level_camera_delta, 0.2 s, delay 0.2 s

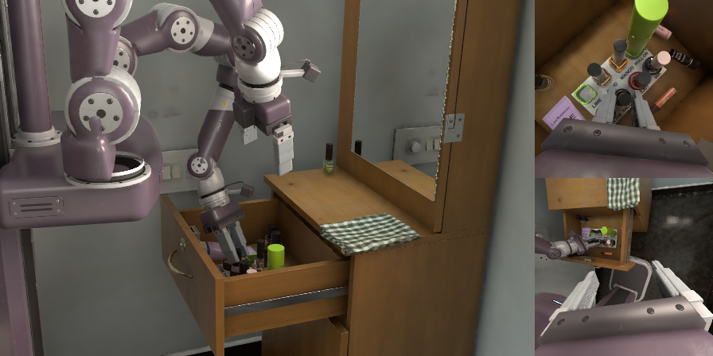R 4 356 1116, 8 92 39, 57 28 -77, 94. L -55 707 1427, 39 88 -26, -55 -1 -83, 30. Base. Camera 1299, 1 34 94, 100 -2 0

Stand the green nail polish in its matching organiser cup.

R500500500500500500500 L500477501500500500500 B500500500
